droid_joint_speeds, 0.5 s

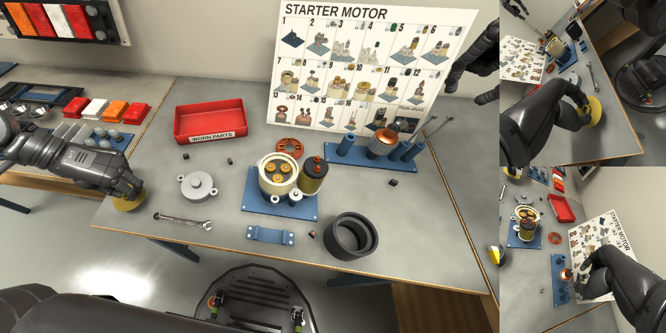R joints 123 67 -86 100 117 -79 -18, 459 -272 1064, 0 0 -100, 56 83 0, 14, tips 15 27 124, 15 68 125, 7 44 74, -10 40 66, -21 39 60. L joints 113 106 -103 129 121 -73 -61, 272 328 875, 1 -4 -100, -16 99 -4, 17, tips 15 -30 124, 23 -62 125, 7 -62 125, -10 -42 56, -22 -41 51. Torso joints 196. Base. Camera 137 15 1267, 53 12 -84, 17 -98 -2

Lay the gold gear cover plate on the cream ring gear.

[0.00, 0.00, 0.00, 0.01, 0.00, 0.00, 0.00, 0.85, 0.000, 0.000, 0.000, 0.000, 0.000, 0.000, 0.000, 0.000, 0.000, 0.000, 0.000, 0.000, 0.000, 0.000, 0.000, 0.00, -0.59, 0.21, 0.23, -0.09, 0.34, 0.80, 0.98, 0.000, 0.000, 0.000, 0.000, 0.000, 0.000, 0.000, 0.000, 0.000, -0.002, -0.003, -0.001, 0.000, 0.000, 0.000, 0.000, 0.000, 0.000, 0.000]
